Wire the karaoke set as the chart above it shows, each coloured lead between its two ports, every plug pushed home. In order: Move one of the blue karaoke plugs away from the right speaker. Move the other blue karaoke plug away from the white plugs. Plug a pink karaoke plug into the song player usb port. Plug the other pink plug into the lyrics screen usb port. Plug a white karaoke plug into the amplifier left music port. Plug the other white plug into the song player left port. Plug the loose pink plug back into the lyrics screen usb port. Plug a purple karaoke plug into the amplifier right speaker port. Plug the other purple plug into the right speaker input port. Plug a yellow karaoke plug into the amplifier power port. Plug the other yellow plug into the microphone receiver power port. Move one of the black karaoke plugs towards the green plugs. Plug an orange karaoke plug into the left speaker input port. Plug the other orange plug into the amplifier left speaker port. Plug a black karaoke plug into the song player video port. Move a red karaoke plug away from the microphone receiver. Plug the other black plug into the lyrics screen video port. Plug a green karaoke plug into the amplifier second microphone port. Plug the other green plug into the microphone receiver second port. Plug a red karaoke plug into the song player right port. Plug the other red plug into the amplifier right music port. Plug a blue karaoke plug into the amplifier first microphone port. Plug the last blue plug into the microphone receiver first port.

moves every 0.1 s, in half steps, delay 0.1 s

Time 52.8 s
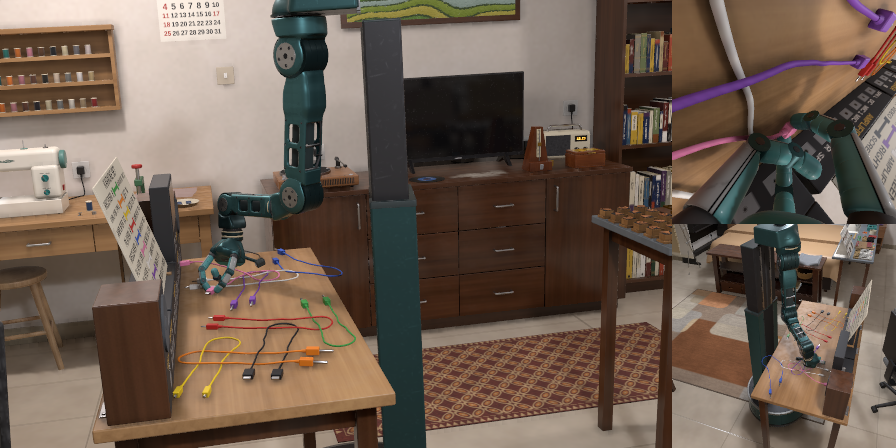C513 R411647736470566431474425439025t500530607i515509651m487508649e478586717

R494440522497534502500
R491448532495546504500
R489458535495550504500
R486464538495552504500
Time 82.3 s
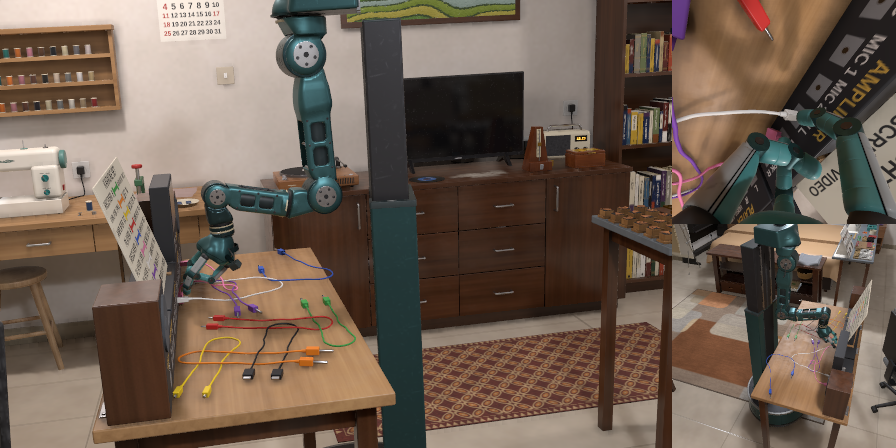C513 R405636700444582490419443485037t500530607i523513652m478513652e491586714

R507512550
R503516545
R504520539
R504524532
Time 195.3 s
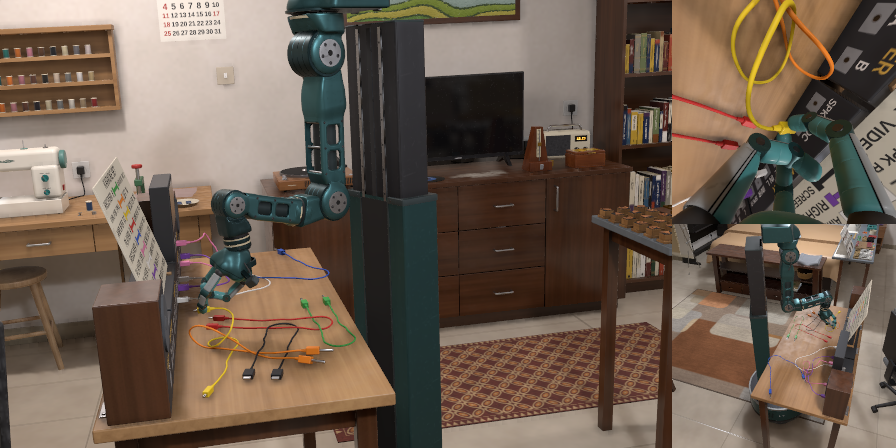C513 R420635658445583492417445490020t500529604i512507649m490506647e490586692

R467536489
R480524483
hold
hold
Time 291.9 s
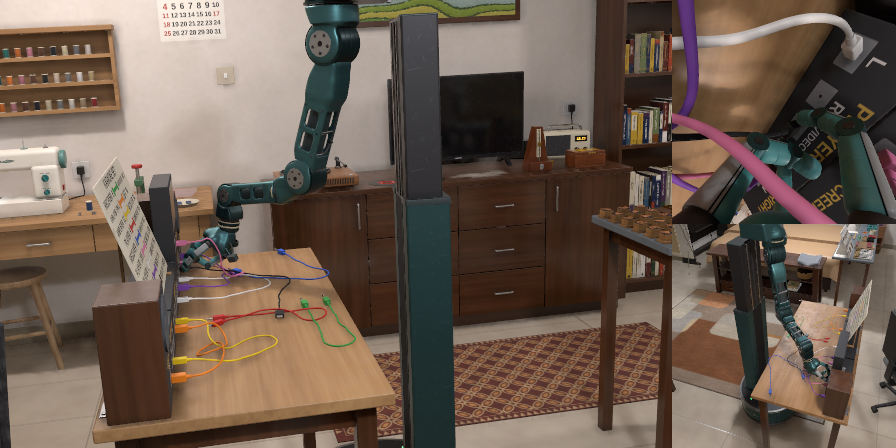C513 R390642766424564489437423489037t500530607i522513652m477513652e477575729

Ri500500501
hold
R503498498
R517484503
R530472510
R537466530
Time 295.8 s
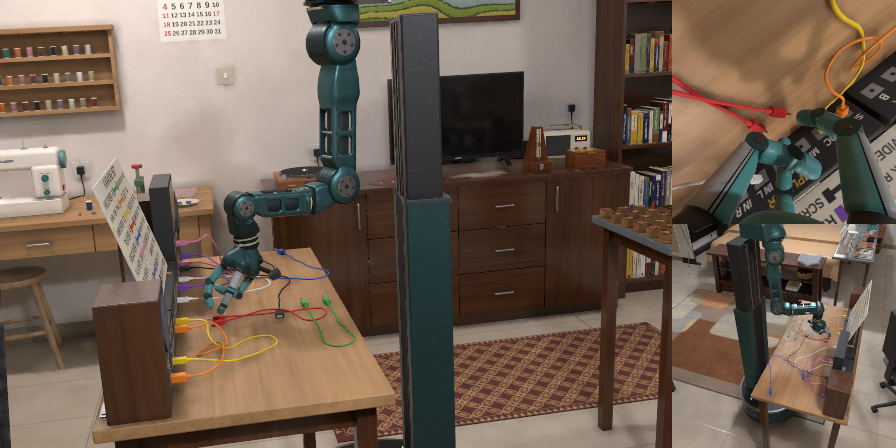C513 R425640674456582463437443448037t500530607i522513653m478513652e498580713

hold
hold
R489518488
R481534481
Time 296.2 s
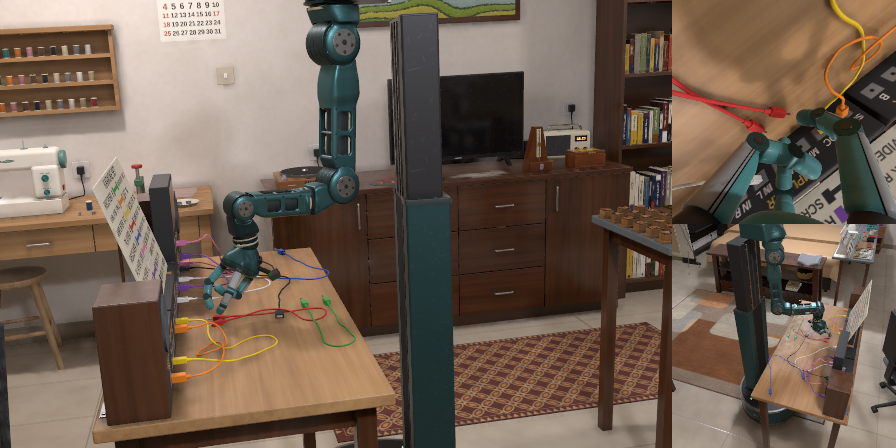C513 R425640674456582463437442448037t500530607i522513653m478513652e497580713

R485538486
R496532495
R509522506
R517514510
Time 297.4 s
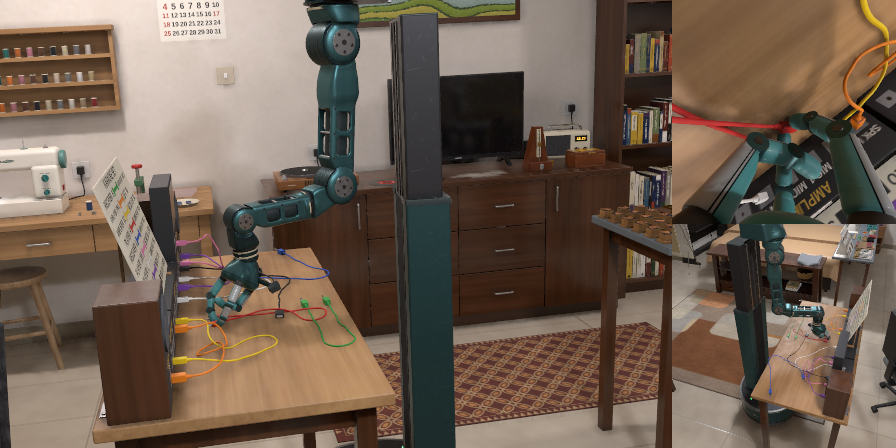C513 R425648674456582463437442448021t500529607i512507650m488507649e496580712

Ri482490488m517490488
hold
Ri483490488m517490488
Rt500500499
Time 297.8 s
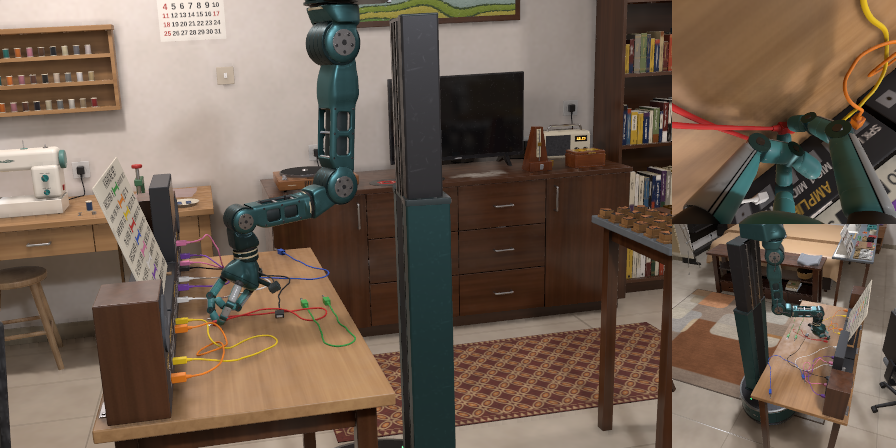C513 R425648674456582463437443448020t500529607i512507649m489506648e496580712

Rt500500498
hold
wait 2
R501478494
R506454491500498500500
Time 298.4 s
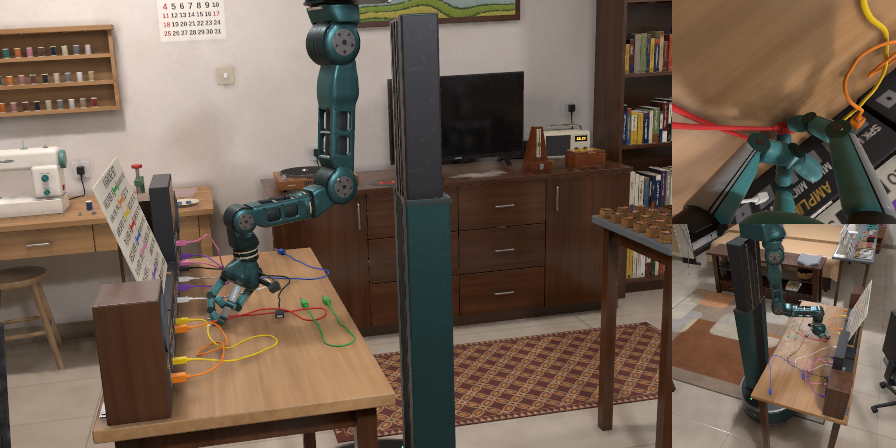C513 R425648674456582463437442448020t500530605i512507649m489506648e496580712

R527446465500486500500
R551454438500474500500
R566464417498466501500
R573476407498462501500
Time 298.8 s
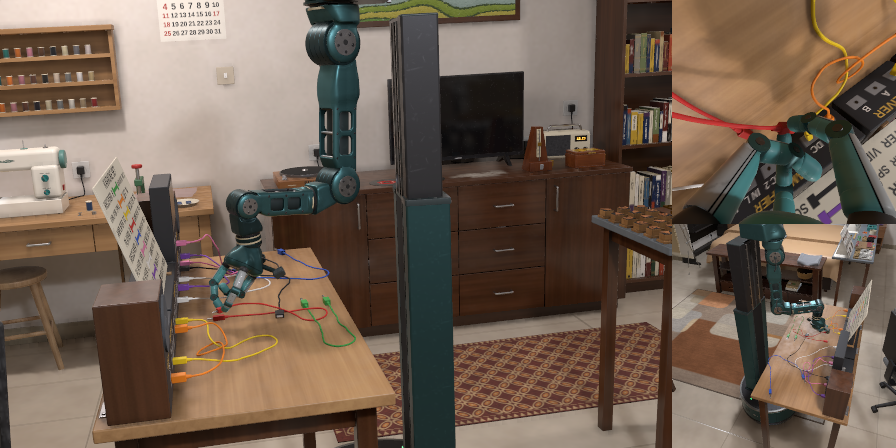C513 R430637668459582459442442442020t500529605i512507649m489506648e498580713

R575486403498460501500
R577494402497458500500
R577504402497458500500
R577512402497458500500
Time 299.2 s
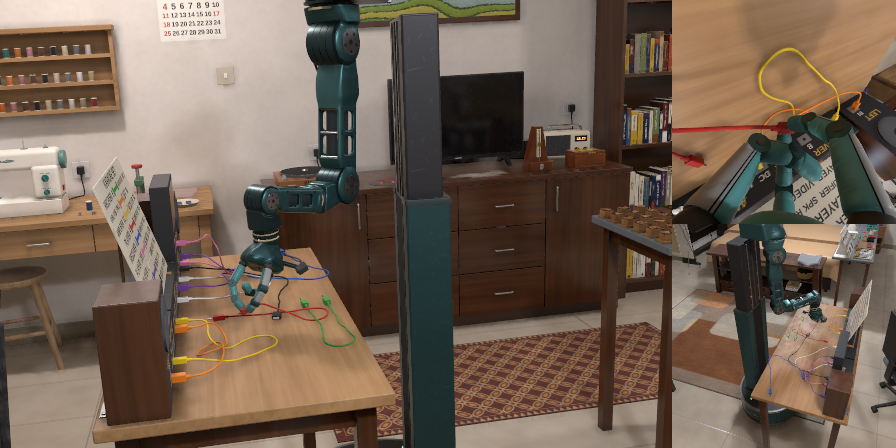C513 R446633648471581449461441429020t500530605i512507649m489506648e497580711

R577522402497458500500
R575530403497460500500
R570540409497462500500
R561544418497466500500
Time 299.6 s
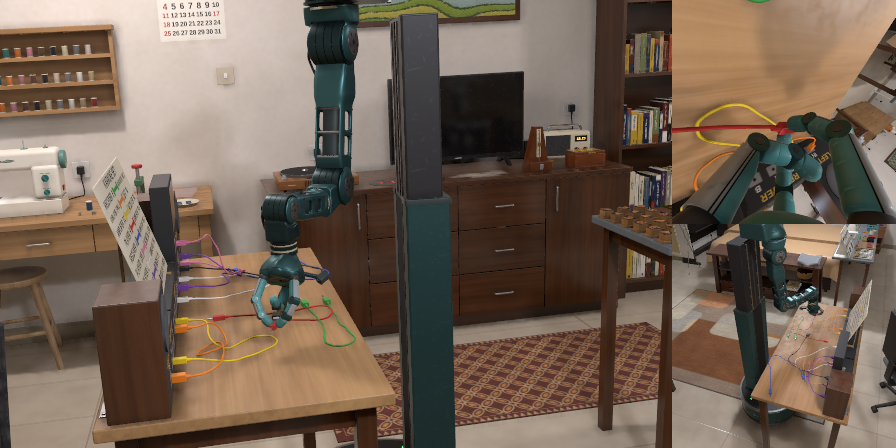C513 R463636628487580441484440422020t500530605i512507649m489506648e494579702

R547538436499474498500
R533530454499482498500
R517518475499490498500
hold
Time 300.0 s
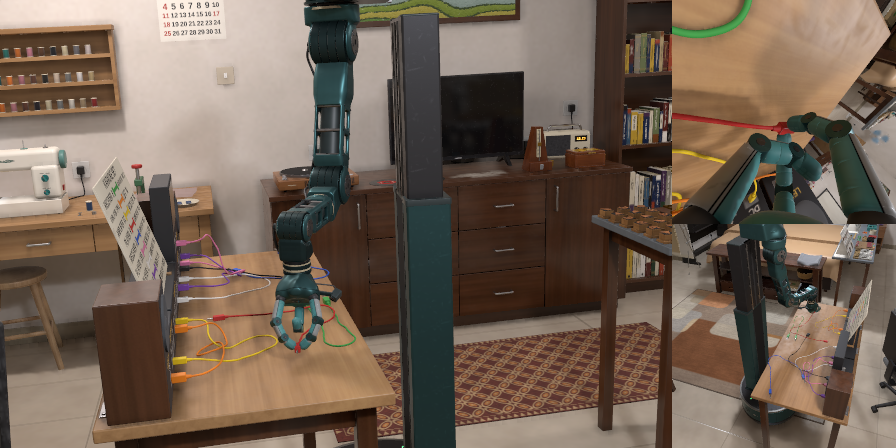C513 R473642615498579439498439421020t500529605i512507649m489506648e493577692

hold
hold
hold
hold
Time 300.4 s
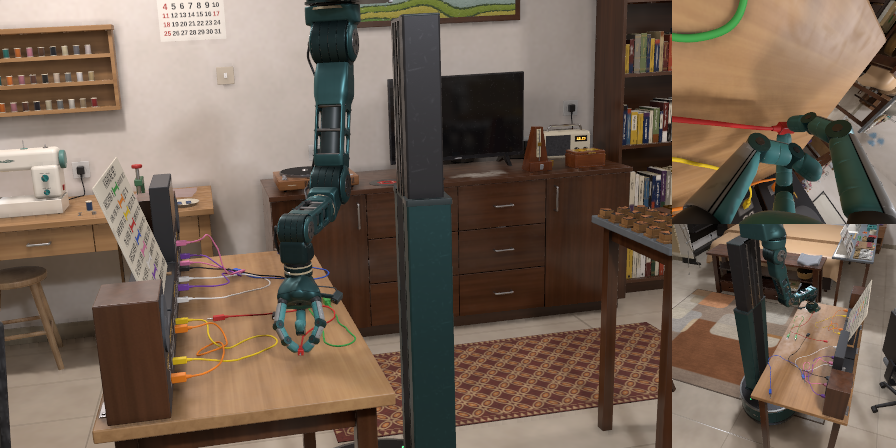C513 R475643614501579439500439421020t500530605i512507649m489506648e493576692

R501518494
R501526494
R501530494
R499526496
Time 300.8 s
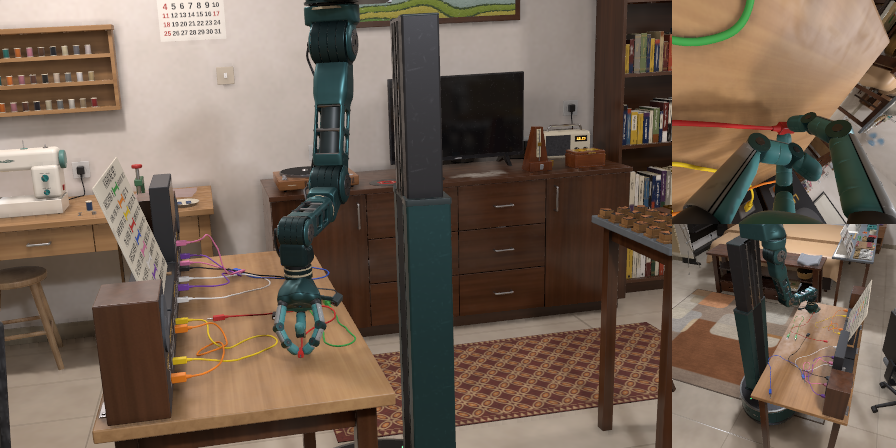C513 R475645614501579439500439421020t500529605i512507649m489506648e493576692

R500520497
hold
hold
hold
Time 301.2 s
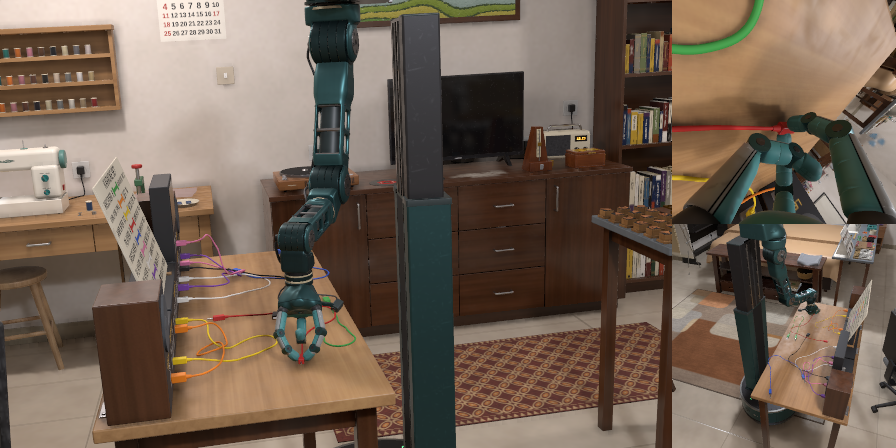C513 R475648614501579439500439421020t500530605i512507649m489506648e493576691

Rt500500501i500500497m500500497
Ri509505498m491505498
R500506493t500500501i509505498
Rt500500501i509505498m491505498
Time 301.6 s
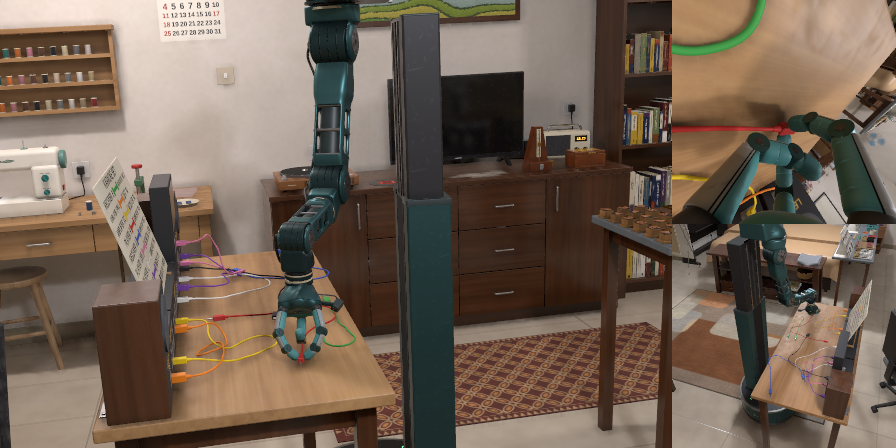C513 R475647614501579438500438421023t500530606i514508647m487507646e493576692

Ri508504502m491505502
R499508496t500500499i503501505m497502505
Ri497498504m503499504
Ri497498503m504498503
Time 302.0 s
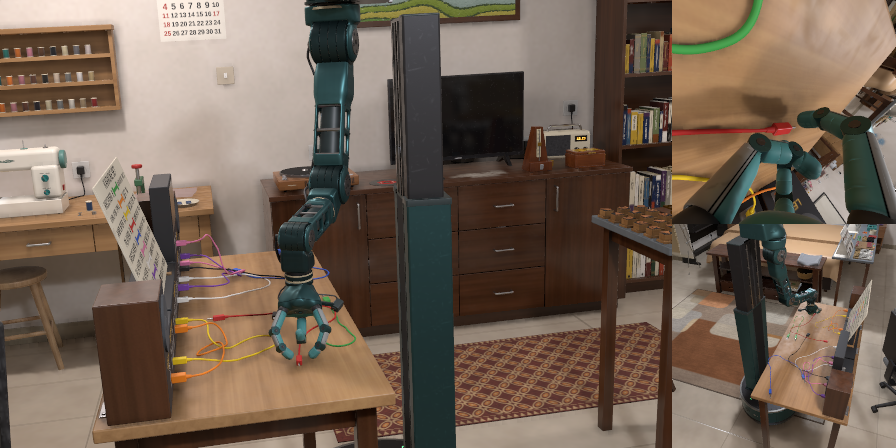C513 R475647614501579439500439421039t500530606i524514648m476514648e493576691

Ri498499502m502499503
hold
Rt500500501
hold
R499504496t500500501i499500500
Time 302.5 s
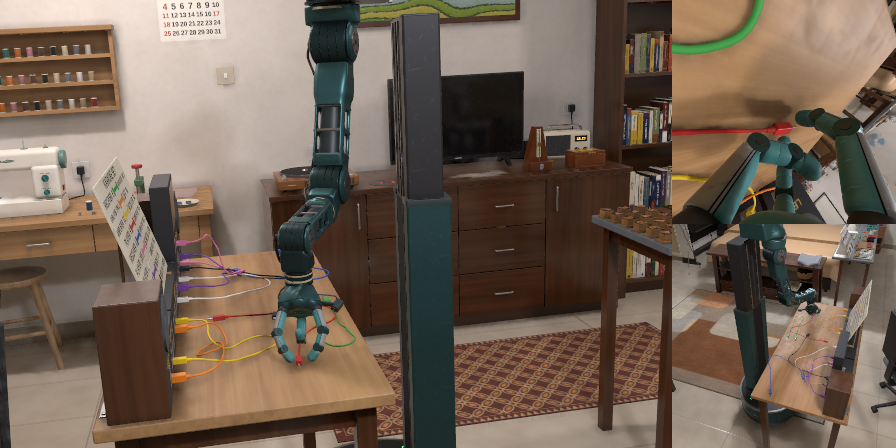C513 R475647614501579439500439421035t500530606i521512652m479512653e493576691

R499486496
R499468496
R499462496
R499466496500498500500
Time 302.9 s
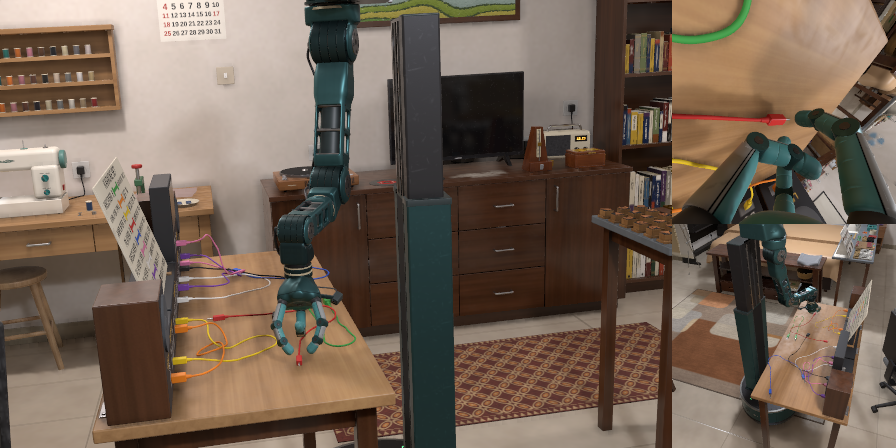C513 R474642614501579439500439421035t500530606i521512652m479512653e493577692

R499484496
hold
R501506494
hold
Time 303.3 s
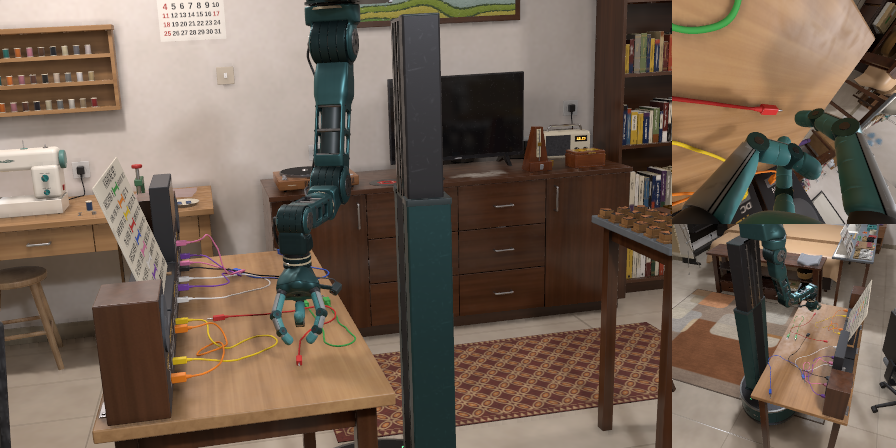C513 R474638614501579438501438421035t500530606i521512652m479512653e493577693

Ri505503500m496503500
hold
hold
hold
hold
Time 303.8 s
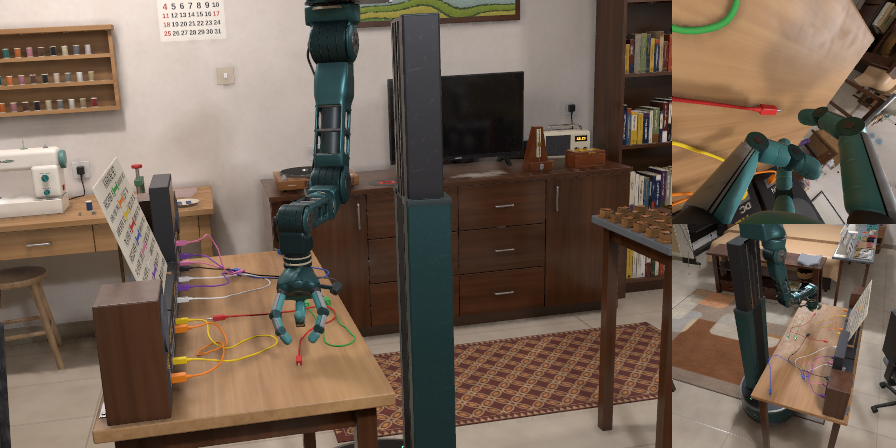C513 R475638614501579438501438421041t500530606i525514652m475514653e493577693

hold
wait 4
R490502517
R479494543498498501500
R468488568498496501500
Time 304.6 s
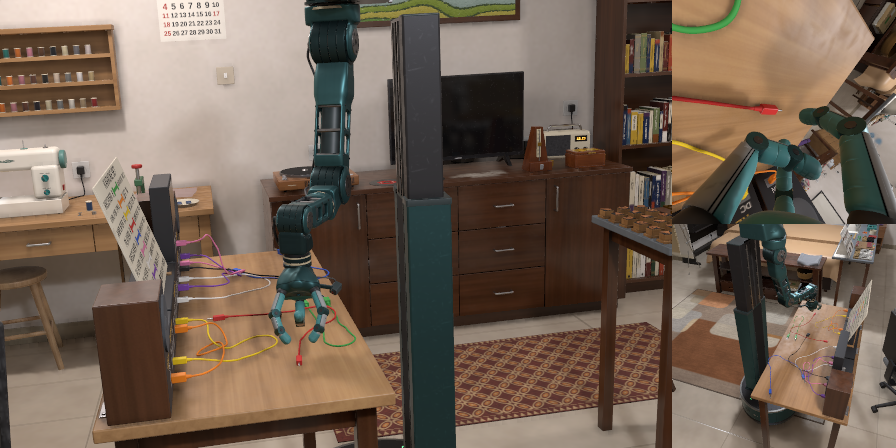C513 R474638615501579438501438421042t500530606i525515652m475514653e493577694

R463486584497494500500
R462488597497492500500
R463492602497492500500
R466498602497494500500
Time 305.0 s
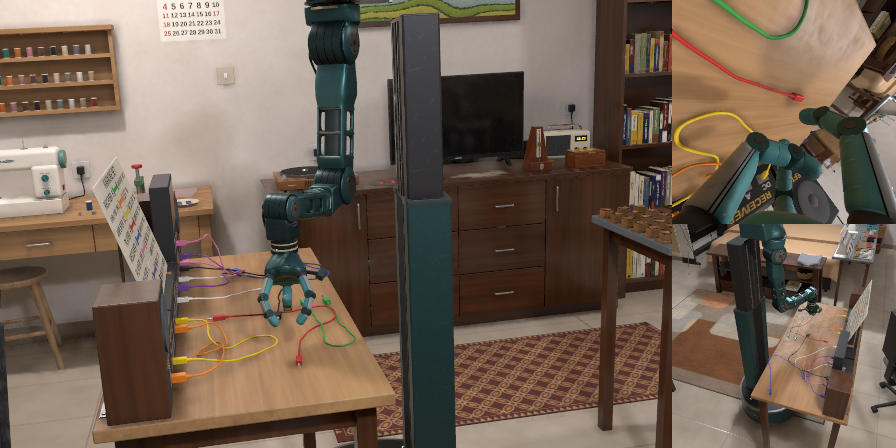C513 R467634633504578437504437423042t500530606i526515652m475514653e496579708

R469504602498494501500
R476510599498494501500
R483516592498494501500
R487522587498494501500
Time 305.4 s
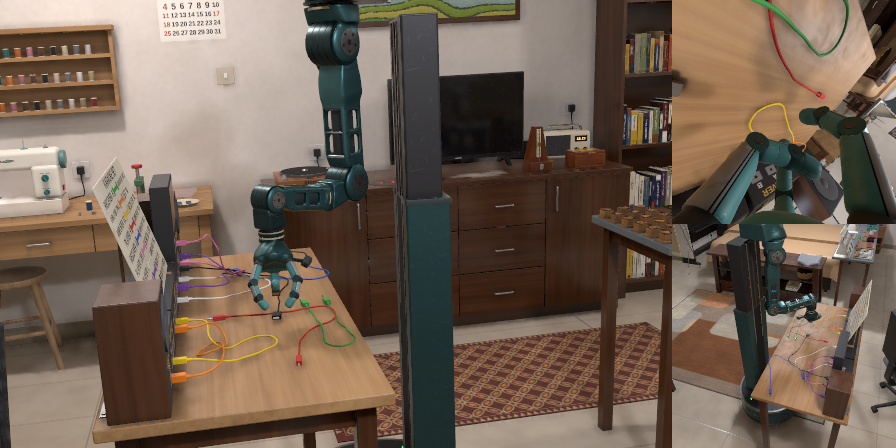C513 R460633656508576436508435424042t500530606i525515652m475514653e505579719

R489526583498494501500
R491530579498496501500
R493532575498496501500
R495528558500496500500
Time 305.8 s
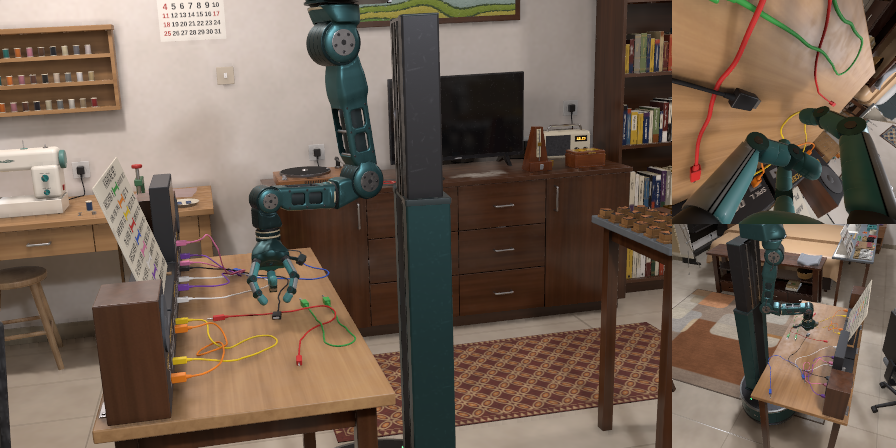C513 R457637675510575434511433426042t500530606i525515652m475514653e514578721

R497522540
R499514518
R500508503501500502500
hold
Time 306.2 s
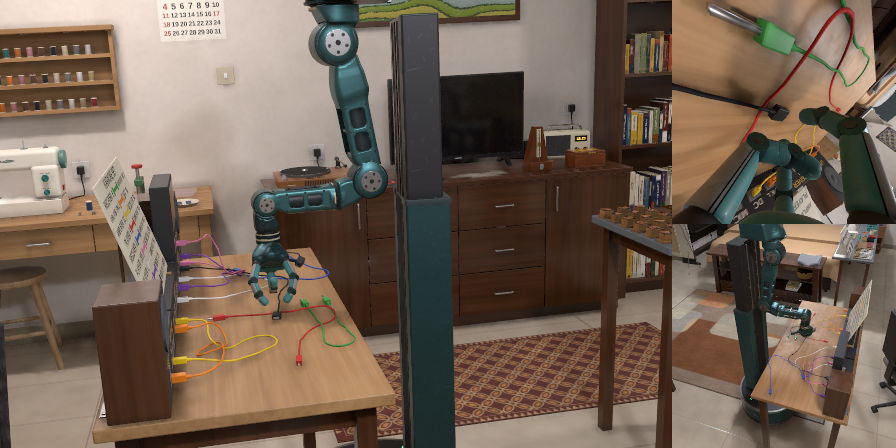C513 R456641685512574434513433427042t500530606i525515652m475514653e516578718

hold
R501520492502502499500
R502536489502504499500
R500540490500504500500
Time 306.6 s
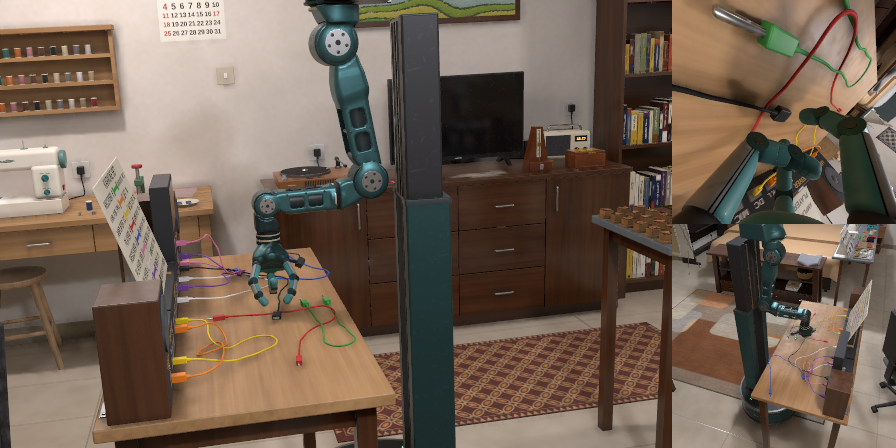C513 R456643685511574434513433427042t500530606i525515652m475514653e516578718

R500532493
R500518493500502500500
hold
hold
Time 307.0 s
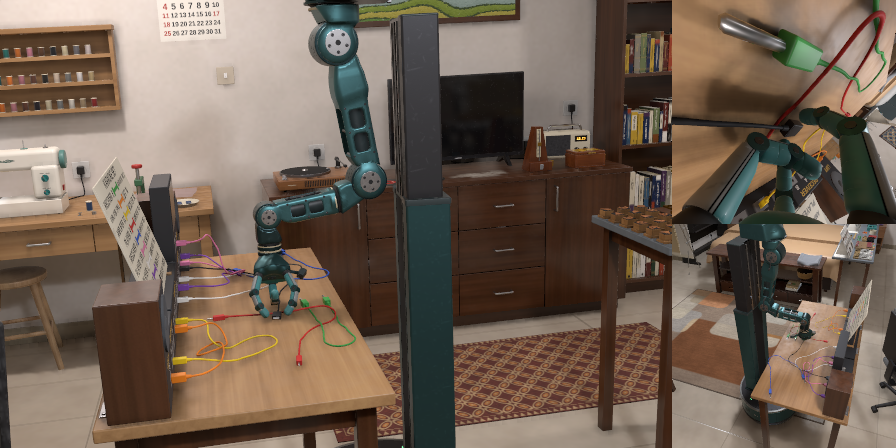C513 R456649684510574434511433427042t500530606i526515652m475514653e515578718

hold
Ri491495502m509495502
Ri481489491m519489491
Ri481489491m519489491
Ri481489489m519489489
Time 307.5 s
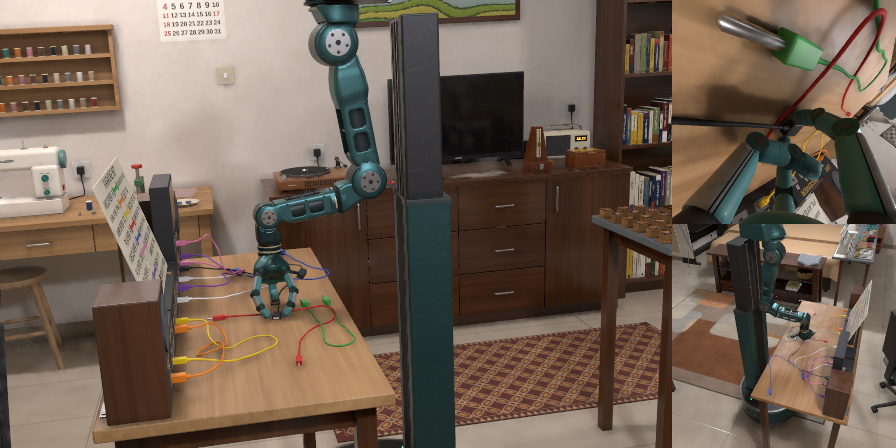C513 R456649684510574433511433427032t500530606i518511652m481511653e515578718

R501504494i482490489m518489489
Ri482490488
hold
Ri483490489
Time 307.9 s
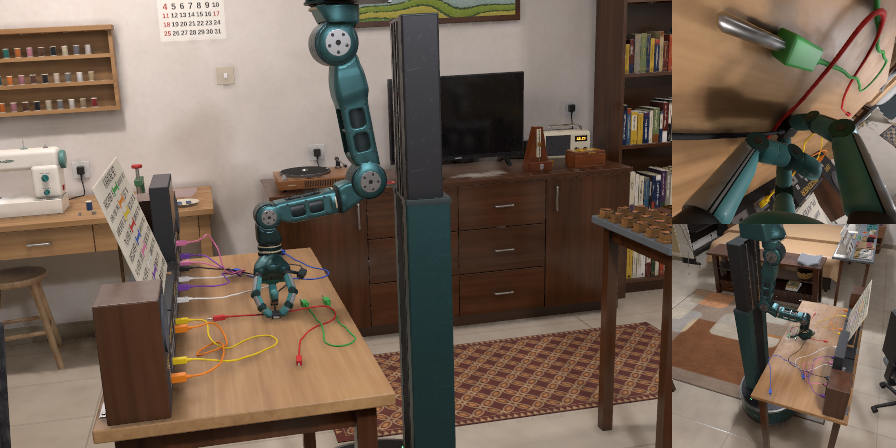C513 R456649684510574433511433427027t500530606i515508649m483510651e515578718

hold
Ri484491490m519489488
hold
hold
R499480496492500499500
